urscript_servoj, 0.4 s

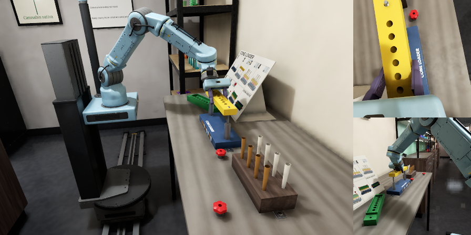R joints 48 44 18 83 -80 56 -99, 526 -481 139, -1 -64 -77, -100 0 0, 46. Torso joints 509. Base. Camera 298 -1262 428, 9 91 -40, 99 -12 -4
servoj([0.8425, 0.7615, 0.3152, 1.4491, -1.3971, 0.9852, -1.7304])
rq_move(93)
set_torso([0.509])
set_base([0.000, 0.000, 0.0000])

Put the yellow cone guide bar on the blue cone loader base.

servoj([0.8269, 0.8065, 0.2863, 1.4725, -1.4356, 0.9304, -1.6360])
rq_move(128)
